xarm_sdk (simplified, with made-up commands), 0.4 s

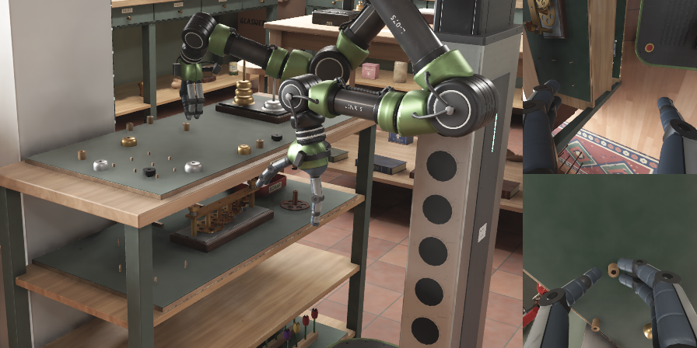R 651 -42 61, -1 0 -100, -86 51 0, 22, tips 0 -20 146, 12 19 146, -12 20 147. L 176 217 -9, 39 -2 -92, -92 5 -39, 126, tips 0 75 145, 12 -74 147, -12 -74 147. Base. Camera -638 1573 565, 52 -80 -31, -83 -55 3
right.set_servo_cartesian([650.7, -41.7, 60.7, 179.7, -0.2, -120.7])
right.set_gripper_position(146)
right.move_thumb(0.0, -19.7, 145.7)
right.move_index(11.5, 18.8, 146.2)
right.move_middle(-11.5, 19.5, 146.9)
left.set_servo_cartesian([176.0, 216.8, -8.5, -157.3, 0.1, -92.8])
left.set_gripper_position(850)
left.move_thumb(0.0, 75.2, 145.4)
left.move_index(11.5, -74.1, 146.5)
left.move_middle(-11.5, -74.1, 146.5)
base.move(0.0, 0.0, 0.0)

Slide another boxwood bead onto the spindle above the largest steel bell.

right.set_servo_cartesian([655.7, -27.6, 56.6, 179.8, 0.2, -120.7])
right.set_gripper_position(148)
right.move_thumb(0.0, -20.0, 145.8)
right.move_index(11.5, 18.8, 146.1)
right.move_middle(-11.5, 19.4, 146.9)
left.set_servo_cartesian([175.7, 216.7, -8.5, -157.3, 0.1, -92.9])
